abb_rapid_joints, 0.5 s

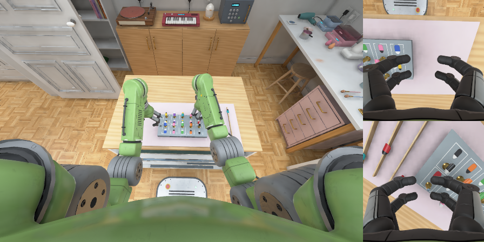R joints -14 -1 60 46 118 141 8, 518 -119 77, -5 -14 -99, -64 76 -8, 25, tips 19 -20 130, 18 21 131, -18 21 131, -18 -21 131. L joints -1 -25 74 64 106 163 17, 436 192 111, -8 0 -100, 0 100 0, 49, tips 18 33 132, 18 -32 131, -18 -33 132, -18 32 132. Torso joints 743. Base. Camera 99 2 752, 48 1 -88, 2 -100 0
T_ROB_R: MoveAbsJ [-14.3,-1.3,59.7,46.2,117.7,140.6,7.9], vmax, fine, tool0;
T_ROB_R: g_MoveTo 25.1;
T_ROB_R: Set_thumb [18.8,-20.4,130.5];
T_ROB_R: Set_index [18.4,20.7,130.6];
T_ROB_R: Set_middle [-18.4,20.9,130.7];
T_ROB_R: Set_ring [-18.4,-20.6,130.8];
T_ROB_L: MoveAbsJ [-0.9,-24.9,73.9,64.5,106.2,163.5,17.1], vmax, fine, tool0;
T_ROB_L: g_MoveTo 49.1;
T_ROB_L: Set_thumb [18.4,32.8,131.7];
T_ROB_L: Set_index [18.4,-32.3,131.5];
T_ROB_L: Set_middle [-18.4,-32.7,132.0];
T_ROB_L: Set_ring [-18.4,32.5,131.9];
Set_torso [743.2];
Set_base [0.0,0.0,0.0];

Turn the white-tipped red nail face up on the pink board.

T_ROB_R: MoveAbsJ [-9.4,8.1,54.4,33.4,119.6,125.5,-26.2], vmax, fine, tool0;
T_ROB_R: g_MoveTo 25.3;
T_ROB_R: Set_thumb [18.9,-20.5,130.4];
T_ROB_R: Set_index [18.4,21.2,130.5];
T_ROB_R: Set_middle [-18.4,21.1,130.7];
T_ROB_R: Set_ring [-18.4,-20.8,130.8];
T_ROB_L: MoveAbsJ [-0.9,-25.1,74.0,64.6,106.2,163.5,17.1], vmax, fine, tool0;
T_ROB_L: g_MoveTo 49.2;
T_ROB_L: Set_thumb [18.4,32.7,131.7];
T_ROB_L: Set_index [18.4,-32.6,131.6];
T_ROB_L: Set_middle [-18.4,-32.6,132.1];
T_ROB_L: Set_ring [-18.4,32.8,132.0];
Set_base [-0.1,0.0,0.0];
